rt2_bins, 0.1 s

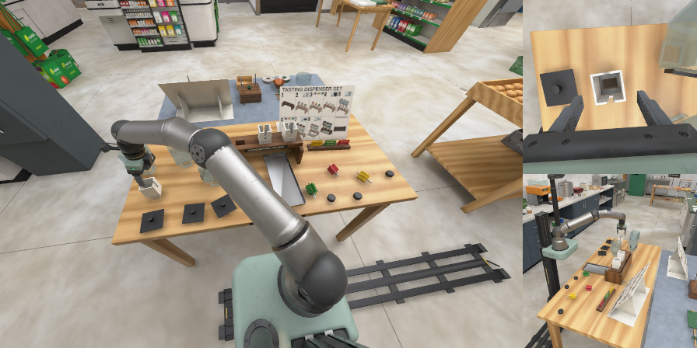R 516 556 152, -3 24 -97, 100 4 -2, 79. Base. Camera 6 139 741, 59 -10 -80, -16 -99 0

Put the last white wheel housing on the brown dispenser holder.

0 127 131 125 129 127 132 73 128 128 128
